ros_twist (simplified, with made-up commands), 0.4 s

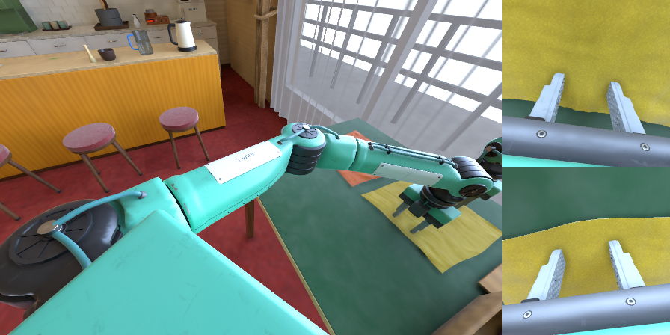R 790 -320 13, 0 0 -100, -54 -84 0, 50. L 611 -203 13, 0 0 -100, -54 -84 0, 49. Base. Camera 123 43 532, 58 39 -72, 55 -83 0

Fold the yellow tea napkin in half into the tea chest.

right_twist: {linear: {x: 0.000, y: 0.000, z: -0.003}, angular: {x: -0.01, y: 0.01, z: 0.00}}
right_gripper: {position: 0.040}
left_twist: {linear: {x: 0.002, y: -0.001, z: 0.000}, angular: {x: 0.00, y: 0.00, z: 0.00}}
left_gripper: {position: 0.041}
cmd_vel: {linear: {x: 0.000, y: 0.000}, angular: {z: 0.000}}
